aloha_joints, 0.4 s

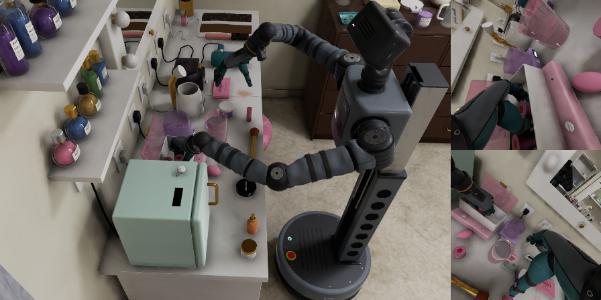R joints 86 57 -58 116 -111 95 -128, 457 -200 269, 0 0 -100, 100 0 0, 96, tips 15 -12 123, 21 106 124, 4 106 125, -13 107 122, -28 104 102. L joints 70 13 -65 51 72 -50 -53, 640 22 89, 42 12 -90, -28 96 0, 30, tips 15 -23 125, 24 -69 126, 7 -68 125, -10 -43 56, -22 -42 50. Torso joints 670. Camera 439 870 1052, 3 -69 -73, -100 -5 0
[1.230, 0.224, -1.130, 0.887, 1.259, -0.872, -0.927, 0.31, 0.015, -0.023, 0.125, 0.024, -0.069, 0.126, 0.007, -0.068, 0.125, -0.010, -0.043, 0.056, -0.022, -0.042, 0.050, 1.494, 1.002, -1.012, 2.033, -1.934, 1.662, -2.235, 1.00, 0.015, -0.012, 0.123, 0.021, 0.106, 0.124, 0.004, 0.106, 0.125, -0.013, 0.107, 0.122, -0.028, 0.104, 0.102, 0.670]

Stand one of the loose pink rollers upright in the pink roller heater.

[1.228, 0.224, -1.130, 0.887, 1.260, -0.872, -0.928, 0.44, 0.015, -0.016, 0.125, 0.024, -0.077, 0.126, 0.007, -0.076, 0.125, -0.010, -0.041, 0.060, -0.022, -0.040, 0.053, 1.494, 1.001, -1.012, 2.032, -1.934, 1.662, -2.235, 1.00, 0.015, -0.012, 0.123, 0.021, 0.106, 0.124, 0.004, 0.106, 0.125, -0.013, 0.107, 0.122, -0.028, 0.104, 0.102, 0.670]
